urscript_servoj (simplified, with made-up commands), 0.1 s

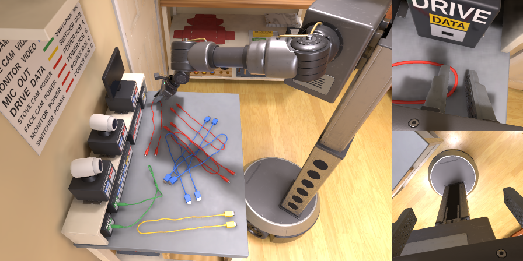R joints 142 23 -80 130 -74 54 -150, 293 -120 512, 0 0 -100, 0 -100 0, 110. L joints 78 17 -123 68 -51 -39 -2, 678 292 19, 55 37 -75, 55 -84 0, 21. Torso joints 885. Base. Camera -53 916 924, 39 -50 -78, -80 -60 -1
right: servoj([2.4715, 0.4006, -1.3993, 2.2722, -1.2993, 0.9500, -2.6218])
right: rq_move(0)
left: servoj([1.3569, 0.2941, -2.1475, 1.1861, -0.8876, -0.6894, -0.0321])
left: rq_move(206)
set_torso([0.885])
set_base([0.000, 0.000, 0.0000])

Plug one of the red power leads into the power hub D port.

right: servoj([2.4715, 0.4020, -1.3993, 2.2729, -1.2994, 0.9501, -2.6221])
left: servoj([1.3569, 0.2938, -2.1472, 1.1861, -0.8887, -0.6895, -0.0314])
set_base([0.000, 0.000, 0.0002])
